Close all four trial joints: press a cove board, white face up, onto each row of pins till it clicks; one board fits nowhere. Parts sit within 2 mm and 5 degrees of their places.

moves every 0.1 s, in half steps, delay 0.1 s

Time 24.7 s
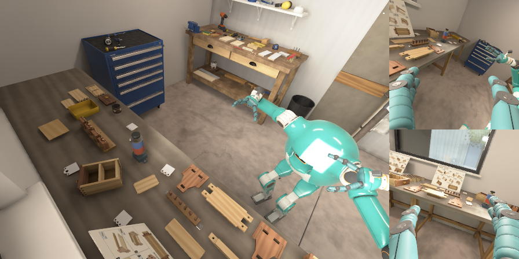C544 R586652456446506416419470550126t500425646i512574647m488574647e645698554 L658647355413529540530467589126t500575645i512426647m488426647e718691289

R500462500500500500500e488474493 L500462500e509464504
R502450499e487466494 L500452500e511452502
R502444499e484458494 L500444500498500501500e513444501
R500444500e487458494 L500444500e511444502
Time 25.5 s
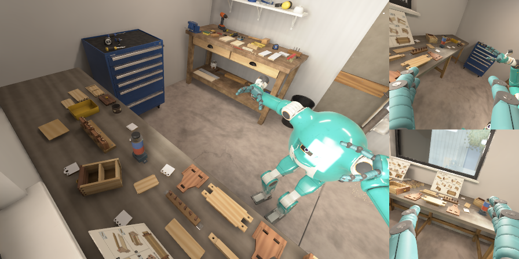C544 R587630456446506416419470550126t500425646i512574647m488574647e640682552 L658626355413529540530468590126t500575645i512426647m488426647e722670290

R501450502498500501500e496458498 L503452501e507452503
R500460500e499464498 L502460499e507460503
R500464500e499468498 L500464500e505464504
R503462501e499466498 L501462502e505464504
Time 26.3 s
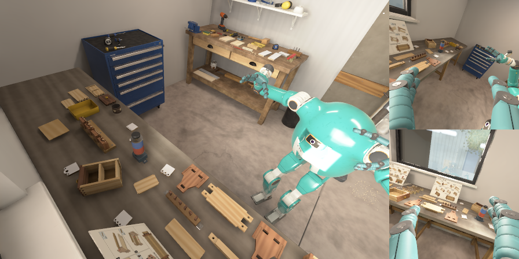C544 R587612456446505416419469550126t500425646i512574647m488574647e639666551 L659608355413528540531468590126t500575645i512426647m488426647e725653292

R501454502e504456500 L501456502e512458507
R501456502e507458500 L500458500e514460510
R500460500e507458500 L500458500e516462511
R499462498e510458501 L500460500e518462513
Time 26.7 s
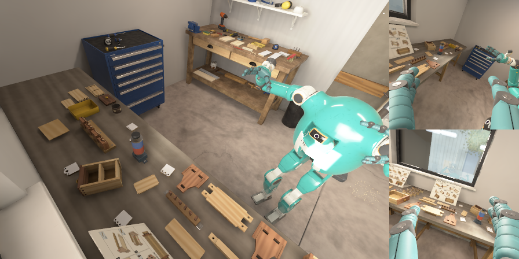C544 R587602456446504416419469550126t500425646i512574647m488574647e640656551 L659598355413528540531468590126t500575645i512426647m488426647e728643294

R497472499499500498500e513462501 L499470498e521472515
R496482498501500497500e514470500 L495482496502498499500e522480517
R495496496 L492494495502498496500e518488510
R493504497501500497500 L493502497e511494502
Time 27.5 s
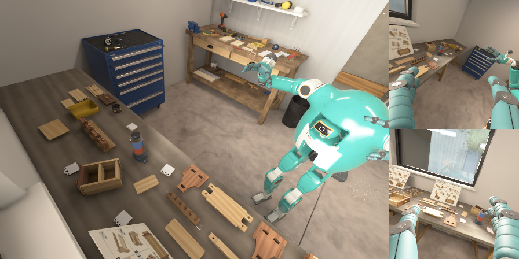C544 R586599455446506416419470550126t500425646i512574647m488574647e642650551 L657595354413529540530467589126t500575645i512426647m488426647e733639297

hold
hold
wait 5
B504498501
B509494502
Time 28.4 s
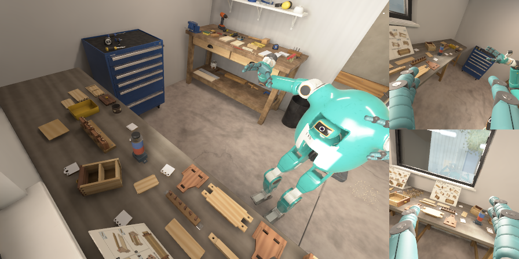C544 R586599455446506416419470550126t500425646i512574647m488574647e642650551 L658595354413529540530467590126t500575645i512426647m488426647e732639297

B515491503
B521487504
B526484505
B531481506
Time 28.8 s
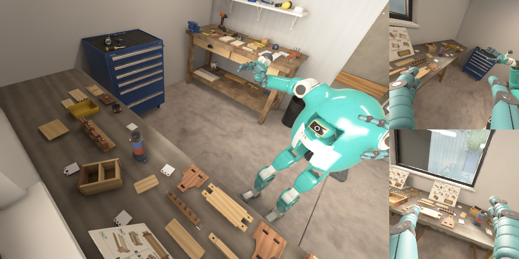C544 R576599455447506415418470549126t500425646i512574647m488574647e630650551 L649595355412529539529467590126t500575645i512426647m488426647e724639298

B536478507
B541475507
B545473508
B548471509
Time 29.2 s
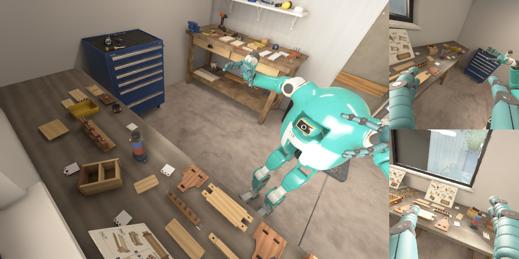C544 R555599453449506414417470547126t500425646i512574647m488574647e608650551 L630595355412529537527467590126t500575645i512426647m488426647e707639300

B552468510
B555466511
B558465511
B560464512
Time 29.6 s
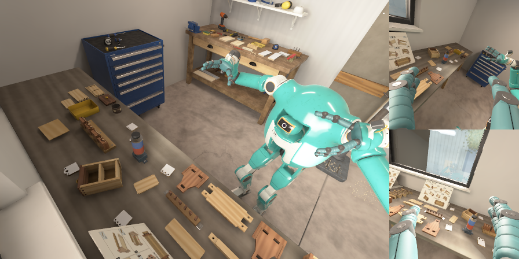C544 R527599451452506413415470544126t500425646i512574647m488574647e577650550 L605594355411529534524467591126t500575645i512426647m488426647e684639302

B562463512
B562463512
B562463512
B562462512
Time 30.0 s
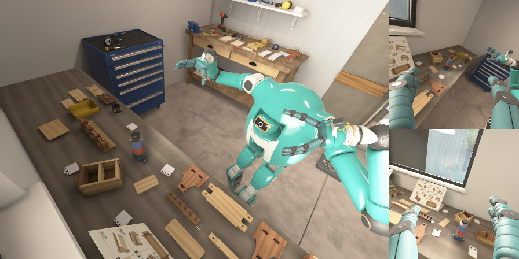C544 R495599446455506411414470541126t500425646i512574647m488574647e541650547 L577595353409529531521467592126t500575645i512426647m488426647e657639304

B562462512
B561463511
B560464511
B557466511
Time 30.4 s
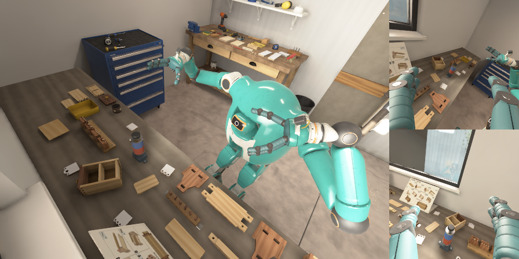C544 R464599441458506409413470538126t500425646i512574647m488574647e507650544 L549595351408529528517467593126t500575645i512426647m488426647e631639304

B554468511
B551469510
B548471509
B544473508
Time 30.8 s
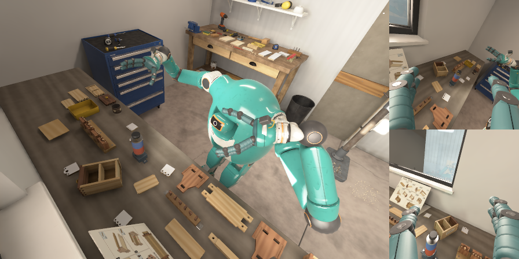C544 R438599436461506408411470536126t500425646i512574647m488574647e477650539 L525595348408529525515467593126t500575645i512426647m488426647e609639304

B539476507
B534479507
R506498501 B529482506
B524485505
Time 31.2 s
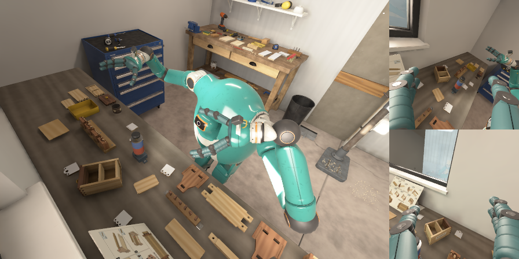C544 R420599432463506407411470534126t500425646i512574647m488574647e457650536 L509595346407529523513467594126t500575645i512426647m488426647e594639304

B519489503
B514492502
B508495501
hold
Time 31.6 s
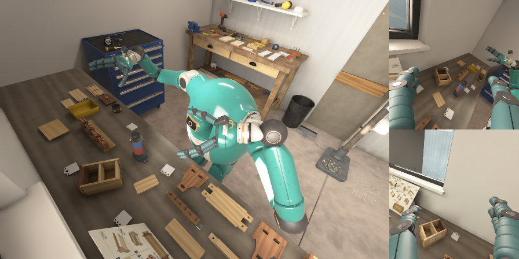C544 R412599430464506407410470533126t500425646i512574647m488574647e449650535 L502595345407529522512467594126t500575645i512426647m488426647e587639303

hold
hold
hold
hold
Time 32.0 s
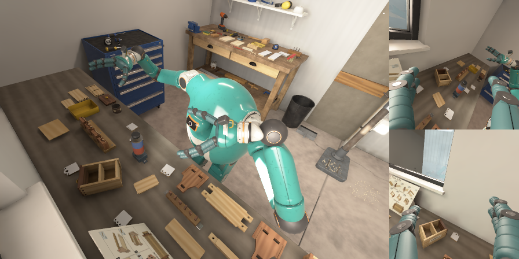C544 R413599430464506407410470533126t500425646i512574647m488574647e449650535 L503594345407529522512467594126t500575645i512426647m488426647e587639303

hold
hold
hold
R507528500507504493500t500506500i500494500m500494500
R514560503515508486500t500512500i500488500m500488500
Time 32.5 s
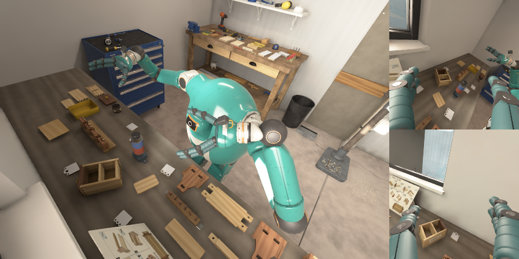C544 R413599430463506407410471533126t500425646i512574647m488574647e450650535 L503594345407529522512467594126t500575645i512426647m488426647e587639303

R519582504521510482500
R521592503525512477500t500510499i500490499m500490499
R521590503527512476500t500507500i500489500m500489500
R521584503528512477500t500506500i500489500m500489500
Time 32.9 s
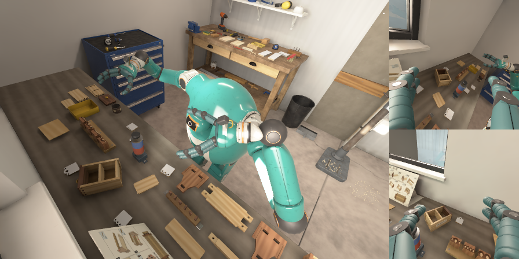C544 R417618431459527413409479537104t500439646i512560647m488560647e454649540 L502594345407529522512467594126t500575645i512426647m488426647e587639303

R518574503530508476500t500505500i500488500m500488500
R515568502529506474500t500506500i500489500m500489500
R514566500529508474500t500507500i500490500m500490500
R514566500529508474500t500508500i500495500m500495500
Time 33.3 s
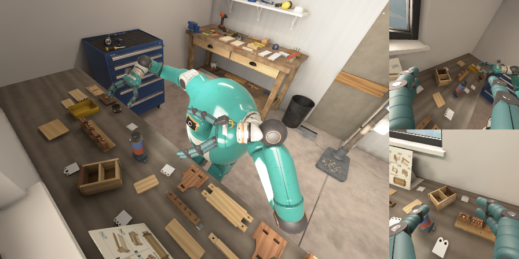C544 R420634432460551424409487539084t500445646i512546647m488546647e453640541 L502594345407529522512467594126t500575645i512426647m488426647e587639303

R514562500528510477500t500509500i500497500m500497500
R514562500528512477500t500506500i500499500m500499500
R516562499528512477500t500505500i500492499m500492499
R515562498526512478500t500500499i500499500m500499500
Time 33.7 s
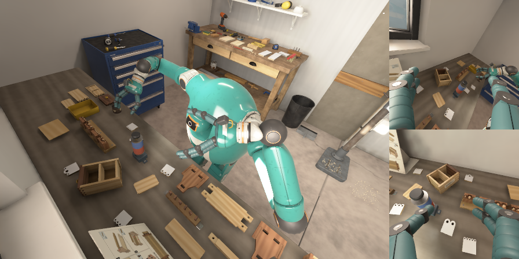C544 R423649433465572440411494545071t500454646i512542647m488542647e448626539 L502594345407529522512467594126t500575645i512426647m488426647e587639303

R513552499523512480500t500503500
R510542501518510484500e486424471
R506538501517510486500e473480470
R507544500519512485500t500501500e456544461 Le499500498
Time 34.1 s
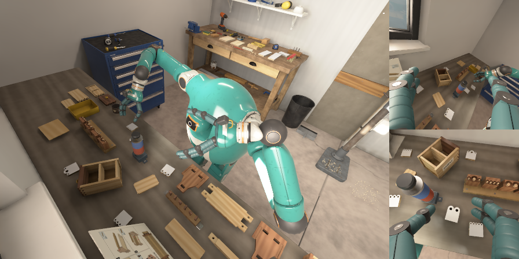C544 R426660433471585455415498552067t500457646i512541647m488541647e444612533 L503594345407529522512467594126t500575645i512426647m488426647e587639303

R509554499524514482500e443582448
R511556498528514480500
R511560498529516482500
R509560499529518482500e462550437
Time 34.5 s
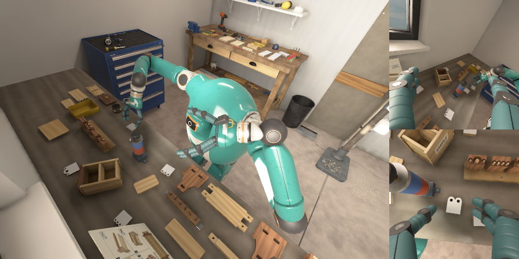C544 R428672433479594474421499561067t500457646i512541647m488541647e433628521 L502594345407529522512467594126t500575645i512426647m488426647e587639303

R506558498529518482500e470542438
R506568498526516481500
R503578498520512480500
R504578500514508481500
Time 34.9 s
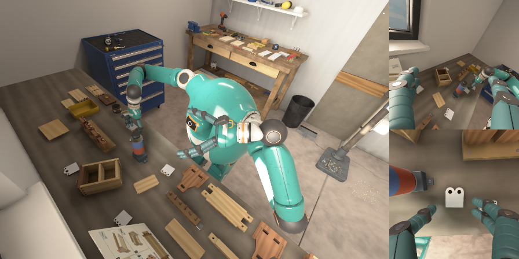C544 R429686434491599495429497571067t500457646i512541647m488541647e429638510 L503594345407529522512467594126t500575645i512426647m488426647e587639303

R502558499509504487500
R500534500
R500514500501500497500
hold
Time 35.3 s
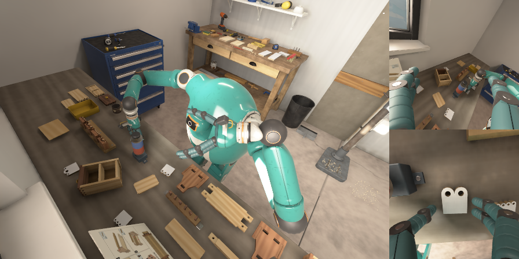C544 R429697434499600501431498572067t500457646i512541647m488541647e429643508 L502594345407529522512467594126t500575645i512426647m488426647e587639303

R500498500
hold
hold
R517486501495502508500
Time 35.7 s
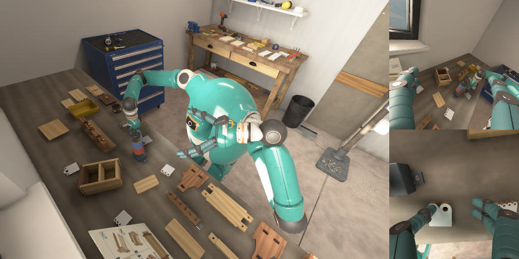C544 R430697434499600501431499572067t500457646i512541647m488541647e429643508 L502594345407529522512467594126t500575645i512426647m488426647e587639303

R534476502493504512500
R552482500496504505500
R561498499502504496500
R548512498505504492500
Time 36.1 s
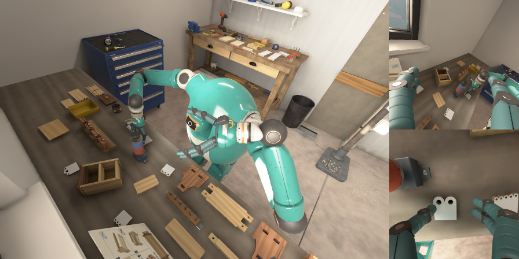C544 R438693434495600498433498574067t500457646i512541647m488541647e429643508 L503594345407529522512467594126t500575645i512426647m488426647e587639303

R528518499505502492500
R513514501
R503506501502500499500
hold
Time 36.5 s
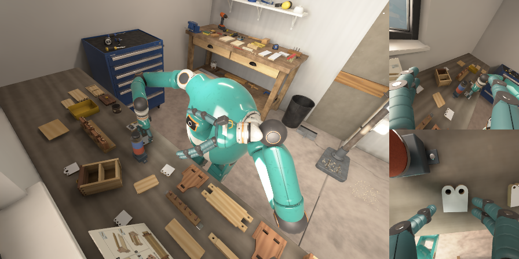C544 R444696434499600501434499575067t500457646i512541647m488541647e429645506 L502594345407529522512467594126t500575645i512426647m488426647e587639303

hold
R496506498501502502500
R491512496
R490518495499502503500
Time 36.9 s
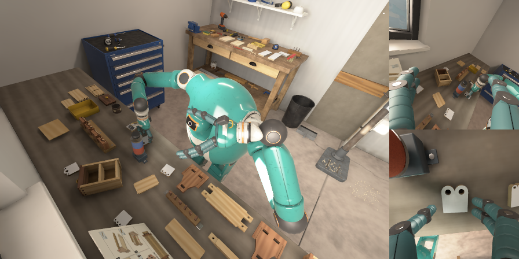C544 R443697433498600501434498576067t500457646i512541647m488541647e429646505 L502594345407529522512467594126t500575645i512426647m488426647e587639303

R492522495499502503500
R496524498
R497522499
R500516500
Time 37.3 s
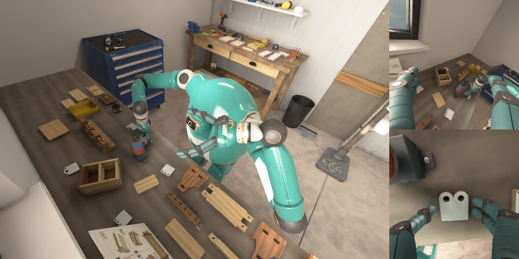C544 R441702432497600501435497576067t500457646i512541647m488541647e430649505 L502594345407529522512467594126t500575645i512426647m488426647e587639303

R500510500
hold
hold
R500506500t500508500i500492500m500492500
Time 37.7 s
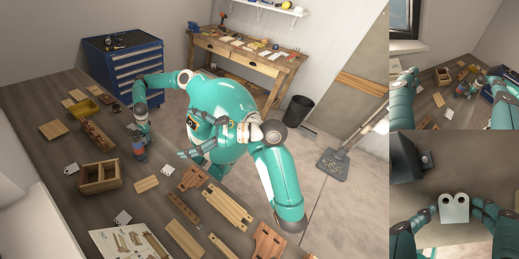C544 R441703432497600501435497576067t500458645i512542646m488542647e430649505 L503595345407529522512467594126t500575645i512426647m488426647e587639303

Rt500505500i500496500m500496500
R500504500t500516498i500488499m500488499
Rt500527493i500480496m500480496
Rt500530491i500477495m500477495
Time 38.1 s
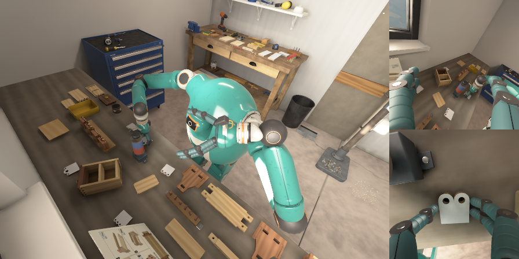C544 R441703432497600501435497576053t500466645i512535646m488535646e430649505 L502595345407529522512467594126t500575645i512426647m488426647e587639303

Rt500528492i500477495m500476495
R500498500i500477495
R500472500498500501500
R498440501496500505500
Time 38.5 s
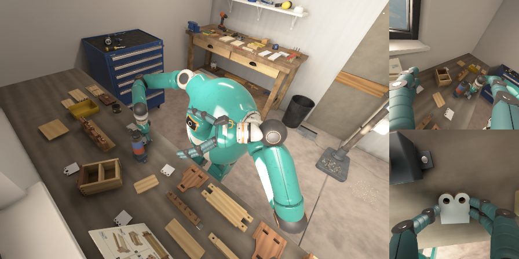C544 R441701432497600501435497576051t500466645i512534646m488534646e429648505 L502595345407529522512467594126t500575645i512426647m488426647e587639303

R492414505488498515500
R478402510482496524500
R455410515481494526500
R434428519484494527500
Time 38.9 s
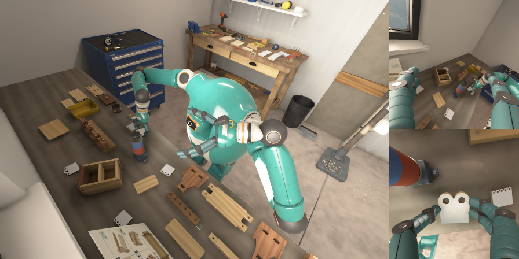C544 R436681434482598489434496575051t500466645i512534646m488534646e429634513 L503594345407529522512467594126t500575645i512426647m488426647e587639303

R415456523493496519500
R400476526500496512500
R393490526504496510500
R393498526505496508500
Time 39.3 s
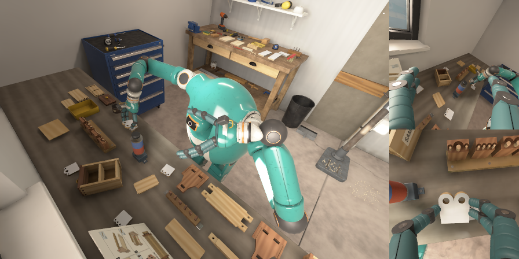C544 R415674439472595487432490573051t500466645i512534646m488534646e434625522 L502594345407529522512467594126t500575645i512426647m488426647e587639303

R393502526508496502500
R393502526508496495500
R390500525511496484500
R389504523513496475500
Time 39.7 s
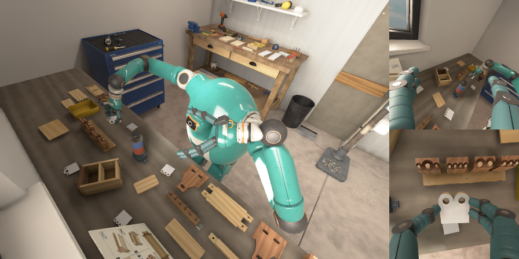C544 R392674446477597493429488570051t500466645i512534646m488534646e432626519 L503594345407529522512467594126t500575645i512426647m488426647e587639303

R394510523511496472500
R404518521510496475500
R438528514509498480500
R471534507506500487500
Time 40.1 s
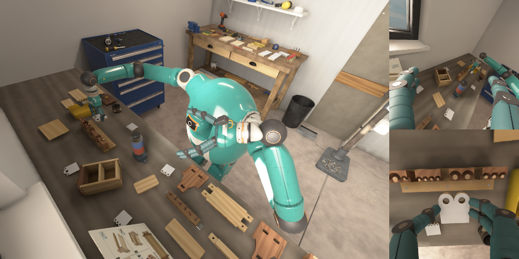C544 R373678451496600500426497568051t500466645i512534646m488534646e426631505 L502594345407529522512467594126t500575645i512426647m488426647e587639303

R489524502
hold
hold
hold
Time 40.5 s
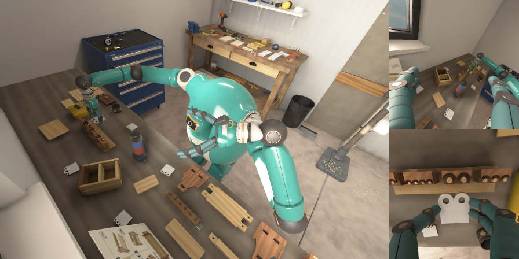C544 R372681451499600501427498568051t500466645i512534646m488534646e425632503 L503594345407529522512467594126t500575645i512426647m488426647e587639303

R486504490
R473506480
R468510476502502499500
R473512480
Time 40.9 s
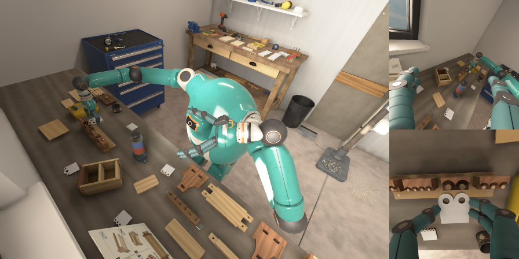C544 R367682448499600502427498568051t500466645i512534646m488534646e423633496 L502594345407529522512467594126t500575645i512426647m488426647e587639303

R485512488
R493510497
R497510499
R499508498
